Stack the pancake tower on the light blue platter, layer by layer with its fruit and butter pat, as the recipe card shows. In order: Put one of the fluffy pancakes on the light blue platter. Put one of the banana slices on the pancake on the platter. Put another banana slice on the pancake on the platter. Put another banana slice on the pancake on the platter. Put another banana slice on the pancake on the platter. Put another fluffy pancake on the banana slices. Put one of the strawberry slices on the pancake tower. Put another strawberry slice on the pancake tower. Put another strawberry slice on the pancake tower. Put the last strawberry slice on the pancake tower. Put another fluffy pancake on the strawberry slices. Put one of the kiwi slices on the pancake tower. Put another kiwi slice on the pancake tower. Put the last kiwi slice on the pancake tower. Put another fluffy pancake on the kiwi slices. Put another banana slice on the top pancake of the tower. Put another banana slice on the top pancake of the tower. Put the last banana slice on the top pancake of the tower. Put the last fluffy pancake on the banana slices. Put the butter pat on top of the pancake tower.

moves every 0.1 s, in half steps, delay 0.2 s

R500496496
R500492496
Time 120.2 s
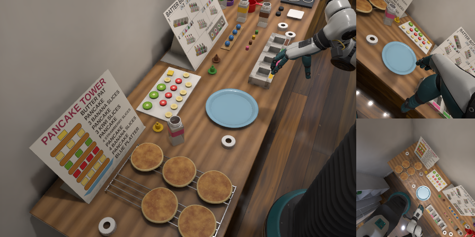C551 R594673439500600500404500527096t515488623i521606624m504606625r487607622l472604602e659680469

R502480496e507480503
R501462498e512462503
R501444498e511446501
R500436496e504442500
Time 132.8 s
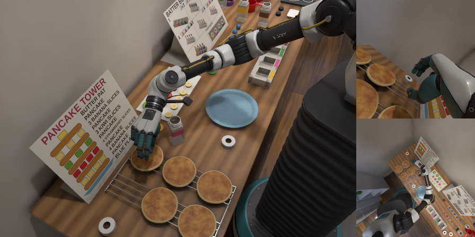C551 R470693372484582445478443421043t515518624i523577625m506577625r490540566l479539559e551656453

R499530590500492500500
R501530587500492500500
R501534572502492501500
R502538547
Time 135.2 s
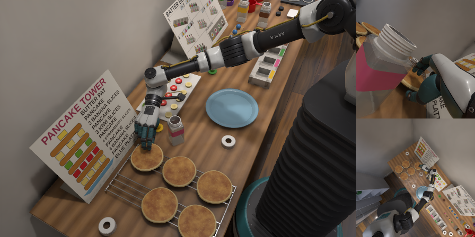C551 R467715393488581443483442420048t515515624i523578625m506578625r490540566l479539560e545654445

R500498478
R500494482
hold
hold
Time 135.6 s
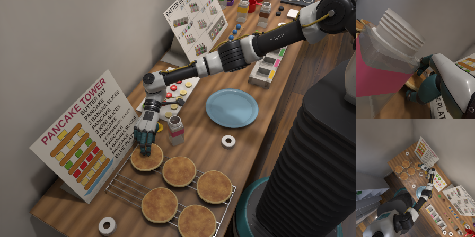C551 R467716390488582443483442420048t515515624i523578625m506578625r490540566l479539560e544655442

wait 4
R506496501
hold
hold
hold
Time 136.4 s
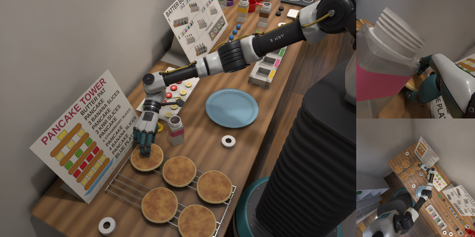C551 R467716390488582443483442420048t515515624i523578625m506578625r490540566l479539560e544655442

R503492499t500506500i500495500m500495500
R504490500
R504490502m500495500
R505492503t500504500i500496500m500495500
R504492502t500504500i500496500m500495500
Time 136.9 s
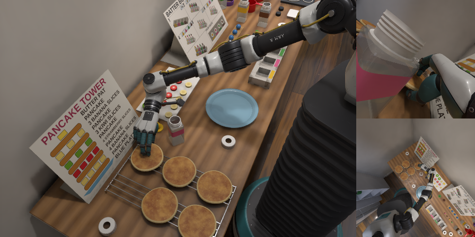C551 R467716390488582444484442420039t515520624i523574625m506574625r490540566l479539560e545655443

R504492502t500504500i500496500m500495500
R504490502t500504500i500496500m500495500
R505490503t500505500i500496500m500495500
R505492503t500505500i500496500m500495500
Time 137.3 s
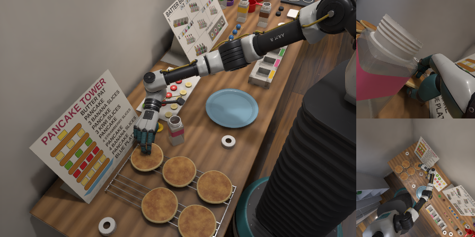C551 R467715390488582443483442420030t515524625i523570625m506568625r490540566l479539560e545655444

R505492504t500505500i500496500m500495500
Rt500505500i500496500m500495500
R504492502t500505500i500496500m500495500
R505492503t499505500i500496500m500495500
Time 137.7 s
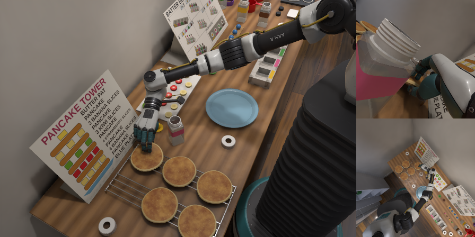C551 R467714391488582443483442420019t515529625i523565625m506562625r490540566l479539560e545655445

R505490503t499505500i500496500m500495500
R504492502t500506500i500496500m500494500
Rt500506499i500495500m500494499
Rt500507499i500495500m500493499
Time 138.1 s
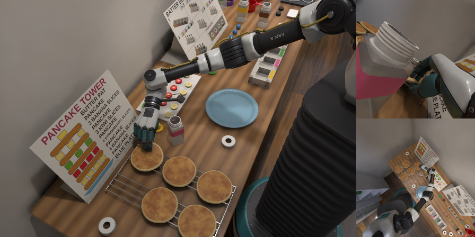C551 R467713392488582443483442420010t515534625i523560625m506557626r490540566l479539560e546655446

R504494497t500507499i500494500m500493499
R504478497i500494500m500493499
R501460494t500502499i500493499m500493498
R500438487i500491498
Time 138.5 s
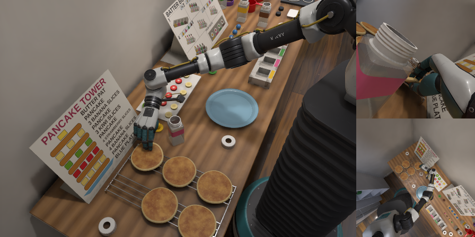C551 R467713392488582443483442420003t515537625i524556626m506553627r490540566l479539560e546655447

R500424478t500507498i499496498m499495497
R498416468r500500499l500500499
R497412461
R495412464r500500498
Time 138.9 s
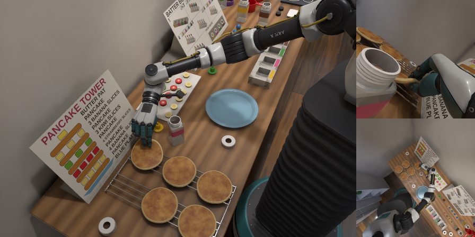C551 R467702389488582444483442420001t515535626i524551626m507550627r490540566l479539560e547652453

R500410471l500500499
R521420470500510500500
R544436463500520500500
R557462461500522500500
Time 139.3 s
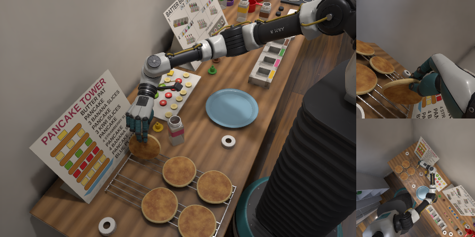C551 R466686383488582444483443420001t514535626i523550626m506551626r490540564l478539558e547647459

R552480465500520500500
R544496468500518500500
R541498469500518500500
R541498469498518499500
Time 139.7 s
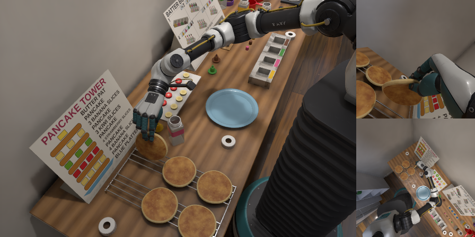C551 R475680377481582447472443423000t514535626i523550626m506551626r490540564l478539558e553643469

R542496467498518499500
R541496469500518500500
R543496470499518502500
R542498472499518502500
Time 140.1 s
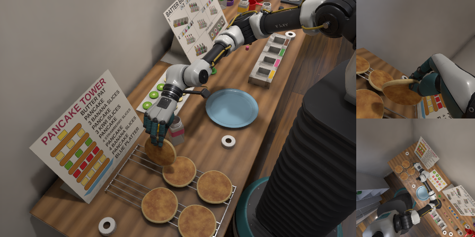C551 R482680371475582449463443427000t514535626i523550626m506551626r490540564l478539558e560651469

R547500471500518500500
R562506468500524500500
R576508466500530500500
R582516491502536501500
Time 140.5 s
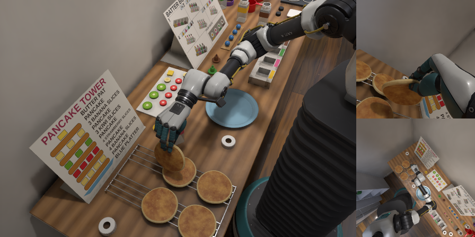C551 R490680366469582452455443431000t514535626i523550626m506551626r490540564l478539558e572665462

R583520526502540501500
R573524566502542501500
R560518588500542500500
R546512598502542501500
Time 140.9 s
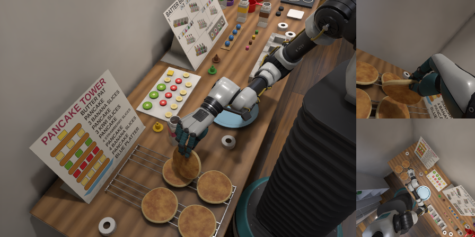C551 R505684367459582461440443444000t514535626i523550626m506551626r490540564l478539558e598677454

R540508597502540501500
R533506589502538501500
R528504580502534501500
R521502563501528503500
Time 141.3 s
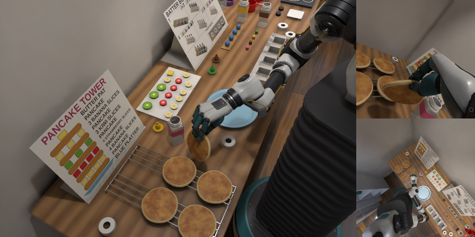C551 R513686387450582473427443463000t514535626i523550626m506551626r490540564l478539558e607666471

R516500545501520503500
R509500527500512500500
hold
hold
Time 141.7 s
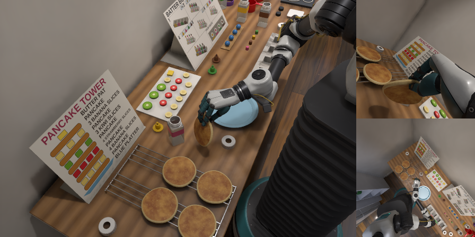C551 R517687399445582482422442476000t514535626i523550626m506551626r490540564l478539558e605656481

R500498496502502501500
hold
hold
hold
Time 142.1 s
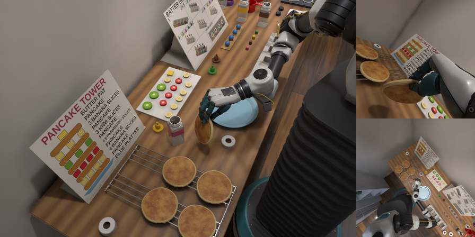C551 R517687400445582483421443477000t514535626i523550626m506551626r490540564l478539558e606656481

hold
hold
R498500495
R497502492
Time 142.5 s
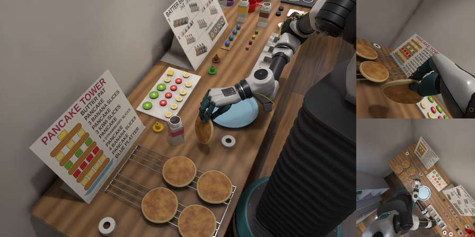C551 R518687400445582483421442477000t514535626i523550626m506551626r490540564l478539558e606656481

R497502492
hold
R498498495
hold
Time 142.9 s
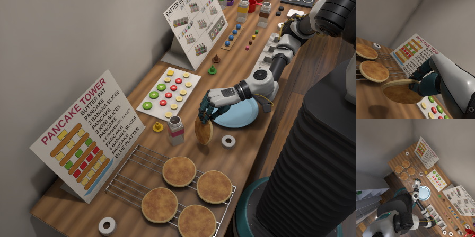C551 R517687400445582483421442477000t514535626i523550626m506551626r490540564l478539558e607658479

hold
hold
hold
hold
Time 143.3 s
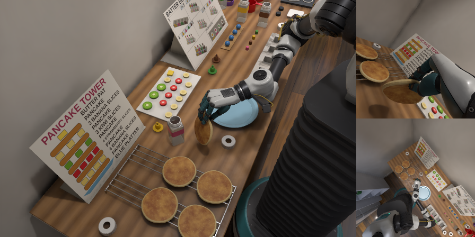C551 R517687400445582483421443477000t514535626i523550626m506551626r490540564l478539558e607658479

hold
hold
B499500500
B491499496
